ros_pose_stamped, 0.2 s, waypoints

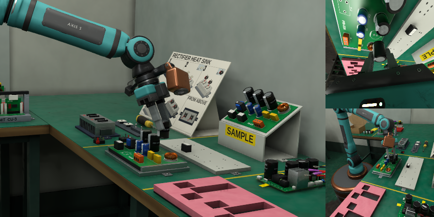R 532 -401 112, 10 -43 -90, 97 23 0, 33. Camera -610 -1416 442, 73 66 -18, 67 -74 4
pose: {position: {x: 0.5318, y: -0.4012, z: 0.1123}, orientation: {x: 0.607, y: 0.762, z: -0.138, w: 0.178}}
gripper: {position: 0.0331}

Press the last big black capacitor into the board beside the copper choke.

pose: {position: {x: 0.5259, y: -0.4046, z: 0.0828}, orientation: {x: 0.623, y: 0.748, z: -0.146, w: 0.173}}
gripper: {position: 0.0000}
